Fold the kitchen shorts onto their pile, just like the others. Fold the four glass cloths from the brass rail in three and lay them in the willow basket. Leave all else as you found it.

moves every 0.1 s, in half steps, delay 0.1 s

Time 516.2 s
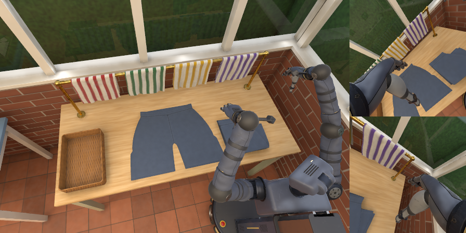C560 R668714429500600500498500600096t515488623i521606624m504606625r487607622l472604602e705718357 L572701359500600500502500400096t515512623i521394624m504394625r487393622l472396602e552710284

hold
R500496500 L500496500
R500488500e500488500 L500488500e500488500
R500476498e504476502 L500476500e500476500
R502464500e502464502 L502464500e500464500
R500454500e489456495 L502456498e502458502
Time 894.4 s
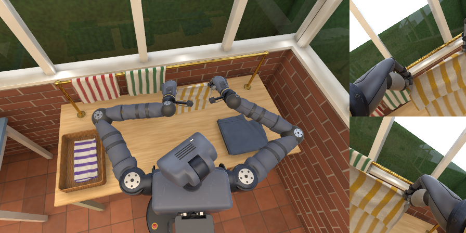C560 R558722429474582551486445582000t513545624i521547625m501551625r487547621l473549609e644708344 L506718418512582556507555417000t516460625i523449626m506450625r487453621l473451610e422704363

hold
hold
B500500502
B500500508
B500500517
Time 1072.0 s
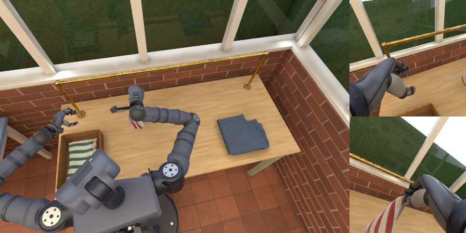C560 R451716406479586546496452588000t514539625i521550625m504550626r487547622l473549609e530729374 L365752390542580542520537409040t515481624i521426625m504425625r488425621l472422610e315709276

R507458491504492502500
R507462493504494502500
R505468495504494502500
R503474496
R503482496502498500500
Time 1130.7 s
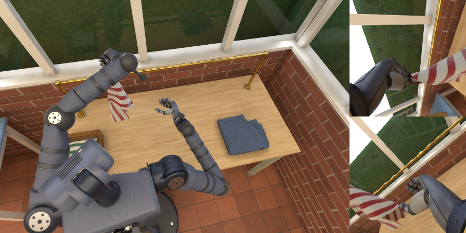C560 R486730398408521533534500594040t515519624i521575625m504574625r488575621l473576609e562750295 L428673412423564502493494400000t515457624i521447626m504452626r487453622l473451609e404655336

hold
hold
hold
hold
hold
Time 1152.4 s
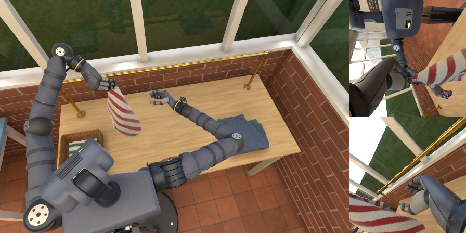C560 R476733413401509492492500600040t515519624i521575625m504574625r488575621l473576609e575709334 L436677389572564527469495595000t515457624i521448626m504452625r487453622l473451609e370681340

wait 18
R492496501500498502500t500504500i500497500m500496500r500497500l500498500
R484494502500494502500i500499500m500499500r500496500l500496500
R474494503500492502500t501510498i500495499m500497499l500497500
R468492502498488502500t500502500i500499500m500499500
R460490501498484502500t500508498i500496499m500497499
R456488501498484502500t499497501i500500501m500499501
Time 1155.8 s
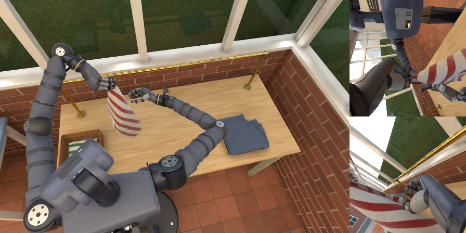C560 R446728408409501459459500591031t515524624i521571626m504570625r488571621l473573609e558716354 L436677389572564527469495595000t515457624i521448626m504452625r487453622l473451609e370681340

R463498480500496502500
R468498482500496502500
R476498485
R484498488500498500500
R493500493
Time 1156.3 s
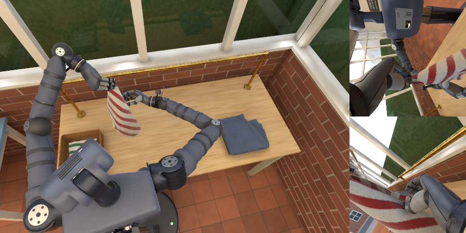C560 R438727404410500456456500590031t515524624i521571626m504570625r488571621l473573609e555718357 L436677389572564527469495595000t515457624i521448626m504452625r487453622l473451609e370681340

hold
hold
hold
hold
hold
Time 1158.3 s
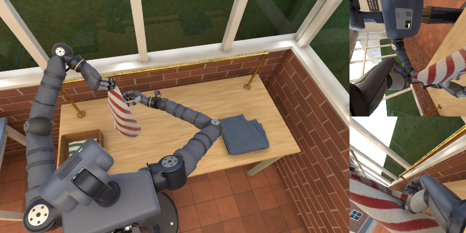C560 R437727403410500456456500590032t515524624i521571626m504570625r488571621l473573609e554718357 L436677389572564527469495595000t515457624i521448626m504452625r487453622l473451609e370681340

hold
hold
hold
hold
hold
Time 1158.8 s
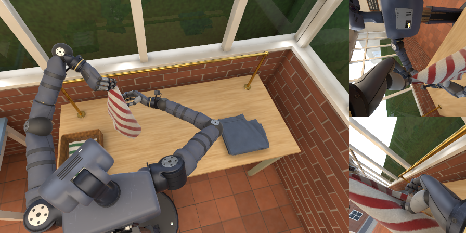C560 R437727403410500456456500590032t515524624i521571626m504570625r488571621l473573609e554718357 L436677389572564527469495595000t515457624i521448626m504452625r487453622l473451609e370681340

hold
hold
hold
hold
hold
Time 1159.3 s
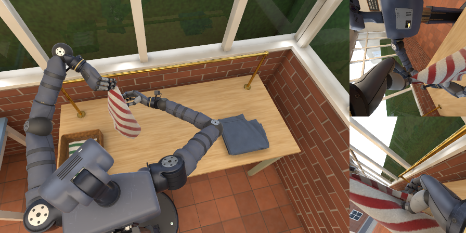C560 R437727403410500456456500590032t515524624i521571626m504570625r488571621l473573609e554718357 L436677389572564527469495595000t515457624i521448626m504452625r487453622l473451609e370681340

hold
hold
hold
hold
hold
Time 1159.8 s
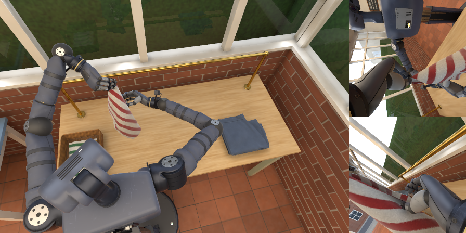C560 R437727403410500456456500590032t515524624i521571626m504570625r488571621l473573609e554718357 L436677389572564527469495595000t515457624i521448626m504452625r487453622l473451609e370681340

hold
hold
hold
hold
hold
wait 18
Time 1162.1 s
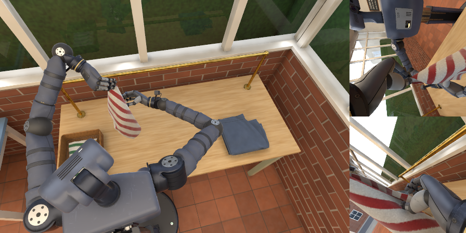C560 R437727403410500456456500590032t515524624i521571626m504570625r488571621l473573609e554718357 L436677389572564527469495595000t515457624i521448626m504452625r487453622l473451609e370681340

hold
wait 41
Rt500505500i500493500m500495500r500495500l500496500
hold
Rt500505500i500493499m500495500r500495500l500496500
Rt500505500i500493499m500495500r500495500l500495500
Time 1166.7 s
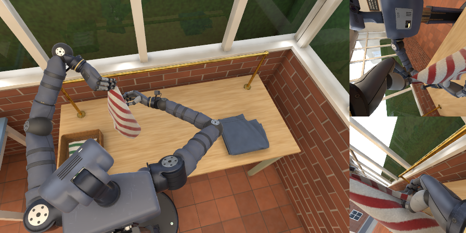C560 R437727403410500456456500590020t515529624i521563625m504565625r488566621l472569610e554718357 L436677389572564527469495595000t515457624i521448626m504452625r487453622l473451609e370681340

Rt500504500i500494500m500495500r500495500l500495500
Rt500504500m500495500r500495500l500494500
Rt500505500i500495500m500495500r500495500l500494500
Rt500505500i500494500m500495500r500495500l500494500
Rt500505500i500494500m500495500r500495500l500494500
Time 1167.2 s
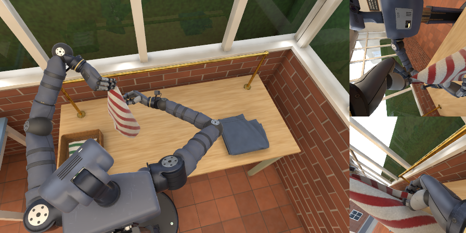C560 R437727403410500456456500590005t515536625i521555626m504557625r488558622l472560610e554718357 L436677389572564527469495595000t515457624i521448626m504452625r487453622l473451609e370681340

Rt500505500i500494500m500495500r500495500l500494500
Rt500505500i500494499m500495500r500495500l500494500
Rt500505500i500494499m500495500r500495500l500494500
Rt500507500m500495500r500495500l501494500
Rt500508499m500495499r500495500
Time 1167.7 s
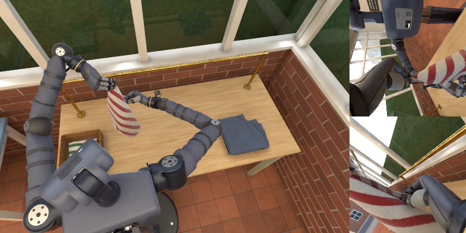C560 R437727403410500456456500590000t514539626i521550626m504551626r488551622l472551610e554718357 L436677389572564527469495595000t515457624i521448626m504452625r487453622l473451609e370681340

Rt501508497i500495498m500498499r500496500
Rt502516494i499491497m500496498
Rt503524491i498487495m501494497
Rt503526490i498487495m501494497
hold
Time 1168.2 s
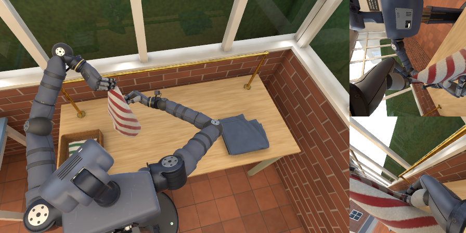C560 R437727403410500456456500590000t514540626i520550625m504549626r488547622l473549610e554718357 L436677389572564527469495595000t515457624i521448626m504452625r487453622l473451609e370681340

hold
hold
hold
hold
hold
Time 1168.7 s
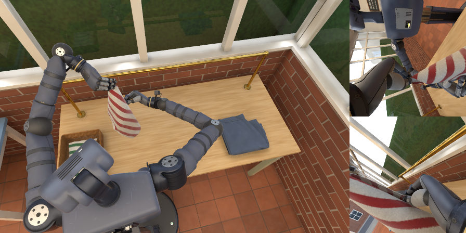C560 R437727403410500456456500590000t514539626i521549625m504549626r488547622l473549610e554718357 L436677389572564527469495595000t515457624i521448626m504452625r487453622l473451609e370681340

hold
hold
hold
hold
hold
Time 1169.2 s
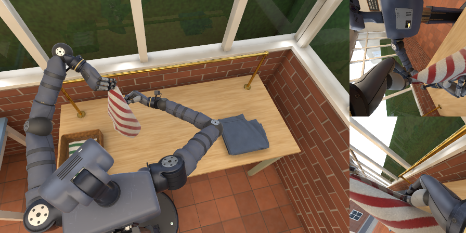C560 R437727403410500456456500590000t514539626i521549625m504549626r488547622l473549610e554718357 L436677389572564527469495595000t515457624i521448626m504452625r487453622l473451609e370681340

hold
hold
hold
hold
hold
hold
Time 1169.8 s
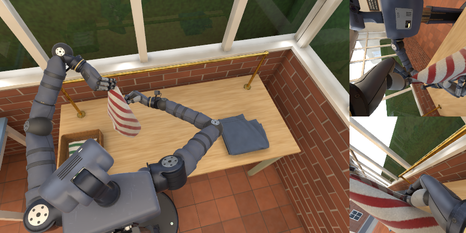C560 R437727403410500456456500590000t514539626i521549625m504549626r488547622l473549610e554718357 L436677389572564527469495595000t515457624i521448626m504452625r487453622l473451609e370681340

hold
hold
hold
hold
hold
hold
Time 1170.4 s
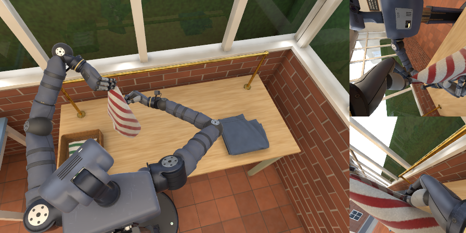C560 R437727403410500456456500590000t514539626i521549625m504549626r488547622l473549610e554718357 L436677389572564527469495595000t515457624i521448626m504452625r487453622l473451609e370681340

hold
hold
hold
hold
hold
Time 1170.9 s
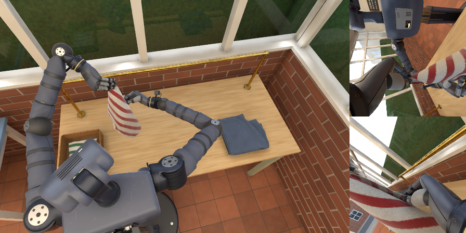C560 R437727403410500456456500590000t514539626i521549625m504549626r488547622l473549610e554718357 L436677389572564527469495595000t515457624i521448626m504452625r487453622l473451609e370681340

hold
hold
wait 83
R502500500500504500500
R504500500500508500500
R508498499500512498500
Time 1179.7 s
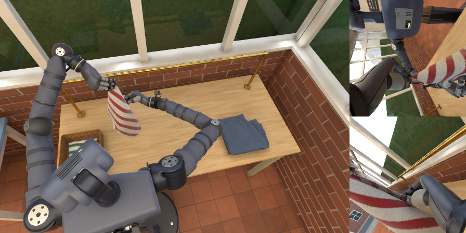C560 R437727403410500457457500590000t514539626i521549625m504549626r488547622l473549610e555718356 L436677389572564527469495595000t515457624i521448626m504452625r487453622l473451609e370681340

R512498499500518498500 L500502498500498500500
R516496498500522500500
R518496498500524500500 L500504498500498500500
R520494500500524498500 L500504498500498500500
R520494500500524498500 L498506498500498500500
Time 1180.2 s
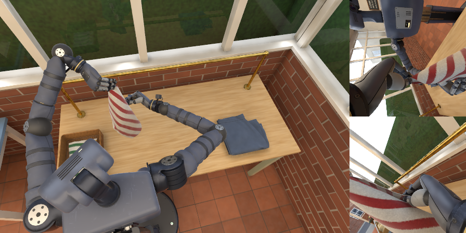C560 R441727404403502477477500597000t514539626i521549625m504549626r488547622l473549610e560722349 L436677389571564528467495594000t515457624i521448626m504452625r487453622l473451609e368683339

R520494500500526498500 L498506498500498500500e487502493
R522494499500526500500 L498506498500496500500
R522490499502524500500 L496506497
R522490499500524500500 L496508498500498500500
R522490501500524498500 L496508498500498500500
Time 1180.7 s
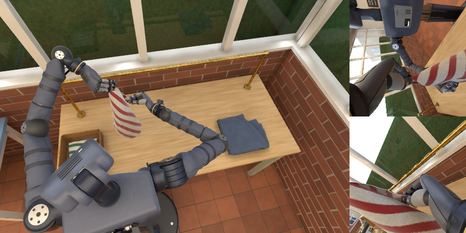C560 R447724405400503500500500600000t514539626i521549625m504549626r488547622l473549610e563731339 L435679389571564530465495593000t515457624i521448626m504452625r487453622l473451609e366684339

R524488501500524496500 L496508498500496500500
R528484501499522490500 L496510498500496500500
R530480500496518484500 L494512497500494500500
R532472502496516482500 L491512495500492500500
R534468502496516482500 L489514495500492500500
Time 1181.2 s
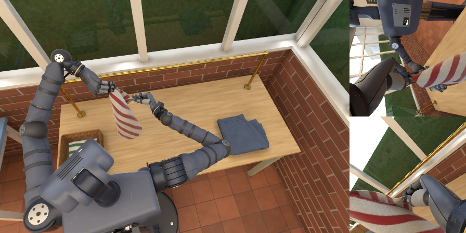C560 R456720406403514518519501598000t514539626i521549625m504549625r488547622l473549610e567726336 L433682388569564534460495592000t515457624i521448626m504452625r487453622l473451609e362687337

R534466500496516482500 L487514495500492500500
R532466498498516482500 L487516495500492500500
R528468497498514480500 L488516497500492500500
R522468497496512480500 L490516497500492500500
R518468500493506479500 L492516497500492498500
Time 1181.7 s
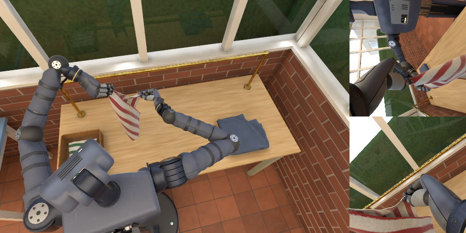C560 R463713406409529530531500595000t514539626i521549625m504549625r488547622l473549610e572713338 L430686388566564539454495589000t515457624i521448626m504452625r487453622l473451609e356691334

R518470500493500477500 L492516497502492498500
R516470498493498477500 L492516499502494498500
R516470498493496477500 L494518497500494500500
R514470498491496477500 L494516497500492500500
R512470499491496477500 L494516499502492498500
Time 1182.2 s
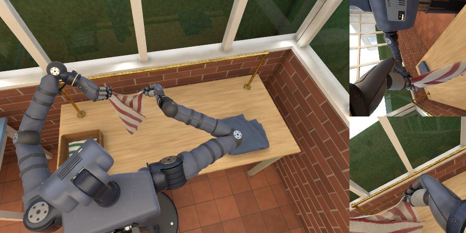C560 R469705406419552526531500595000t514539626i521549625m504549625r488547622l473549610e572705341 L428691387564563544447494585000t515457624i521448626m504452625r487453622l473451609e352696332

R510470497493496477500 L494518501502494498500e482514486
R508470497493496477500 L494518501500494498500e482510486
R505472495493496479500 L496516498500494498500
R501476494494498481500 L496514498500494498500
R502482496496498484500 L496510498
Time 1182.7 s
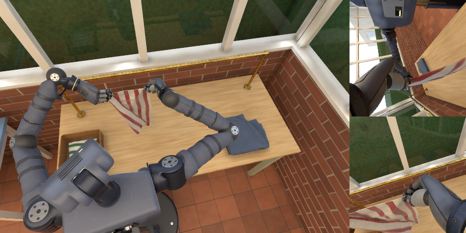C560 R471699404429567520528500596000t514540626i521549625m504549625r488547622l473549610e566704349 L427695387562562548442495582000t515457624i521447626m504452625r487453622l473451609e348699329

R500488498497498490500 L498508500502498500500
hold
hold
hold
hold
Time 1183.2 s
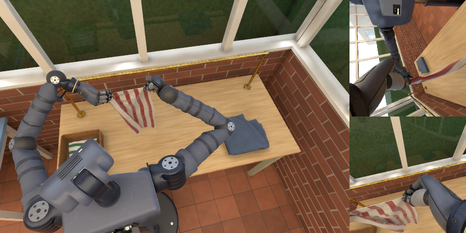C560 R471697404433572518527500596000t514540626i521549625m504549625r488547622l473549610e564704352 L427697388562561549441494581000t515457624i521447626m504452625r487453622l473451609e347700328

R500498498
hold
hold
hold
hold
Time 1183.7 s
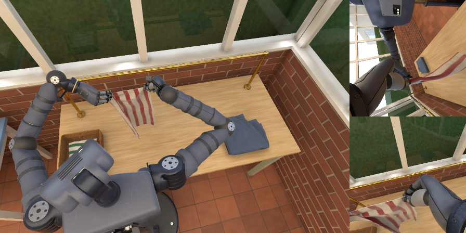C560 R471697404433572518527500596000t514540626i521549625m504549625r488547622l473549610e564704352 L427697388562561549441494581000t515457624i521447626m504452625r487453622l473451609e347700328

hold
R500500500
hold
hold
hold
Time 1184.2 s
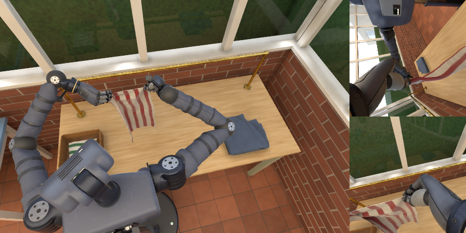C560 R471697404433572518527500596000t514540626i521549625m504549625r488547622l473549610e564704352 L427697388562561549441494581000t515457624i521447626m504452625r487453622l473451609e347700328

hold
hold
hold
hold
hold
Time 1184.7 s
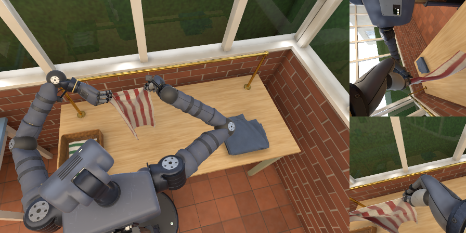C560 R471697404433572518527500596000t514540626i521549625m504549625r488547622l473549610e564704352 L427697388562561549441494581000t515457624i521447626m504452625r487453622l473451609e347700328

hold
hold
hold
hold
hold
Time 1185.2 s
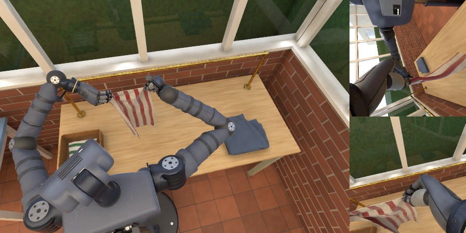C560 R471697404433572518527500596000t514540626i521549625m504549625r488547622l473549610e564704352 L427697388562561549441494581000t515457624i521447626m504452625r487453622l473451609e347700328

hold
hold
hold
hold
hold
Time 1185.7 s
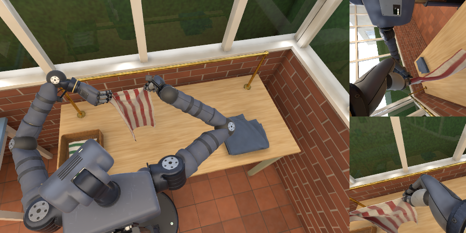C560 R471697404433572518527500596000t514540626i521549625m504549625r488547622l473549610e564704352 L427697388562561549441494581000t515457624i521447626m504452625r487453622l473451609e347700328

hold
hold
hold
hold
hold
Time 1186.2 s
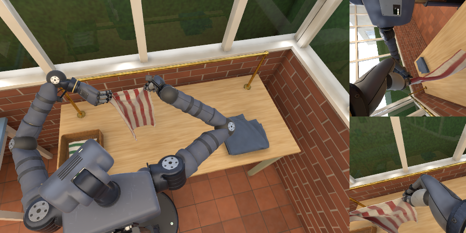C560 R471697404433572518527500596000t514540626i521549625m504549625r488547622l473549610e564704352 L427697388562561549441494581000t515457624i521447626m504452625r487453622l473451609e347700328

hold
hold
hold
hold
hold
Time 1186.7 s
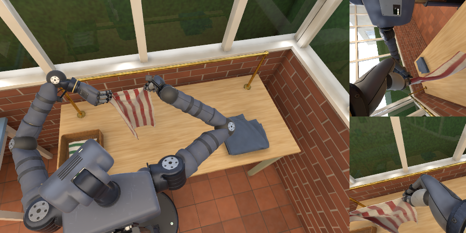C560 R471697404433572518527500596000t514540626i521549625m504549625r488547622l473549610e564704352 L427697388562561549441494581000t515457624i521447626m504452625r487453622l473451609e347700328

R498496500502498496500 L498504500
R496492498503496494500 L498508500500498498500
R494486497503492490500 L498514502
R493482495505488487500 L500518502502498498500
R491478495504486483500e486482518 L500522502
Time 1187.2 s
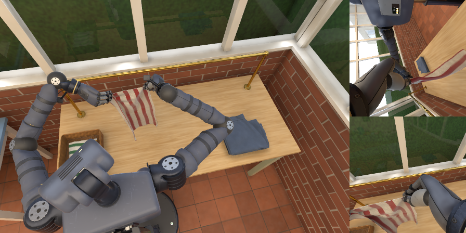C560 R470694403438577516520496598000t514540626i521549625m504549625r488547622l473549610e562703354 L427700388562560550440495580000t515457624i521447626m505452625r487453622l473451609e347703328

R491476495504486481500e481482522 L500524502503498496500
R489476493506484481500 L500524502
R487478493506484481500 L500524504502500496500
R487478495506484483500 L500522504502500496500
R489478495506484483500 L502522504504498498500
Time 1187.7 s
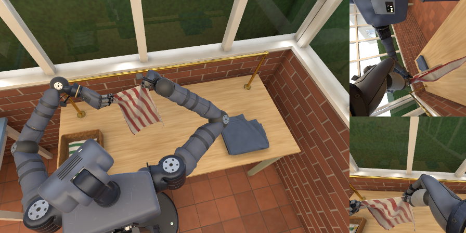C560 R468689402449585512506489599000t514540626i521549625m504549625r488547622l473549610e556699361 L427706389564557552440496580000t515457624i521447626m505452625r487453622l473451609e346708326

R489480495506484481500 L502520504504498498500
R489480493506484481500 L502520502502498496500
R489482495506484481500 L500518502502498496500
R489482495506484481500 L500516504
R489484495506484481500 L502514504504498498500
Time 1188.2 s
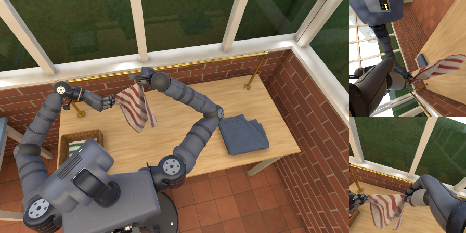C560 R466684400463592510489484598000t514540625i521549625m504549625r488547622l473549610e550694366 L427711390564554554438495578000t515457624i521447626m505452625r487453622l473451609e346712324

R489484495504484481500 L504516503
R489486495504484481500 L504514503502498498500
R489486495502482482500 L506512503502498496500
R487486495502482484500 L506512503
R490486497502484484500 L506512503502498498500
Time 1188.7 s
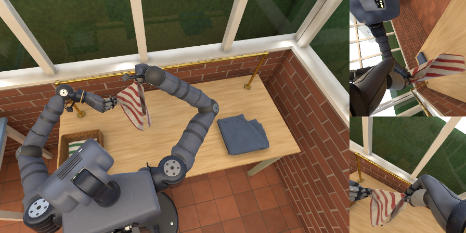C560 R463680399479597508469485594000t514540625i521549625m504549625r488547622l473549610e543690370 L429714391565551556437496577000t515457624i521447626m505452625r487453622l473451609e346716324

R490488497502484482500 L509512505
R489488495502482482500e485472506 L511512505502498498500
R487488495504482481500e492464501 L511510505
R489488495504484481500e490466501 L513510505502498498500
R489490495502484484500e486468502 L513510505
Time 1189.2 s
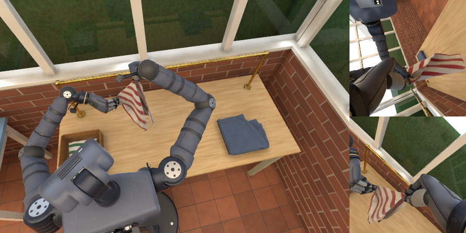C560 R461678398493599508454490588000t514540625i521549625m504549625r488547622l473549610e539682371 L432717393565549558435495576000t515457624i521447626m505452625r487453622l473451609e348718324

R489490495502482484500e490468499 L513510505502498498500
R490490497502482482500e488472501 L513506507
R490492497502484482500e482478504 L515506504502498498500
R489494495502484484500e486478502 L513504505
R491496495503486488500e494476497 L513504505500498498500
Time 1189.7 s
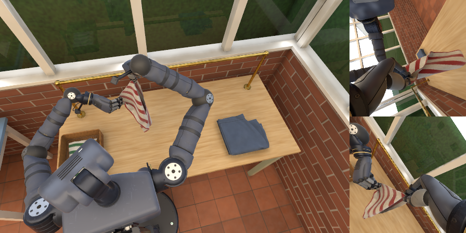C560 R458676397509599510438498579000t514540625i521549625m504549625r488547622l473549610e535675372 L436719394565547560434496575000t515457624i521447626m505452625r487453622l473451609e350720325

R494496497501490490500e498480496 L510502503
R496496498501494494500 L508502501
R498498498500496496500 L504500502502500500500
L500500500
R500500500500500500500
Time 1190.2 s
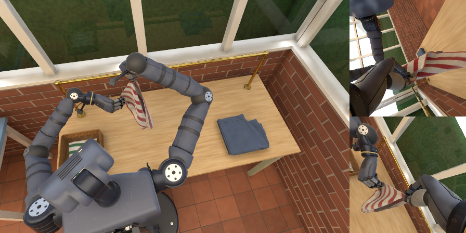C560 R458675397513598511435500576000t514540625i521549625m504549625r488547622l473549610e534672371 L437719395565547560434496575000t515457624i521447626m505452625r487453622l473451609e351720325

hold
hold
hold
hold
hold
